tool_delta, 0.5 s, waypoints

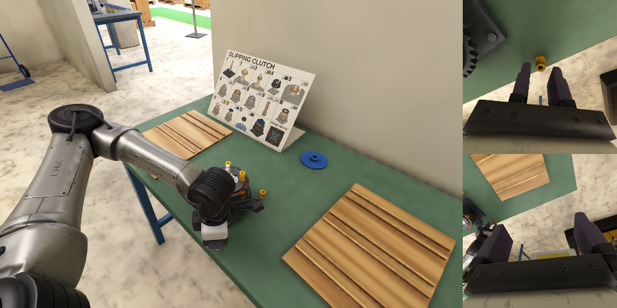R 320 176 109, 0 100 0, 51 0 -86, 94. L -38 518 287, 0 100 0, 7 0 -100, 28. Base. Camera 568, 0 65 76, 100 0 0

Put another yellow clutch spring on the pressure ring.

R500500500 L500500526500501500501 B500499500
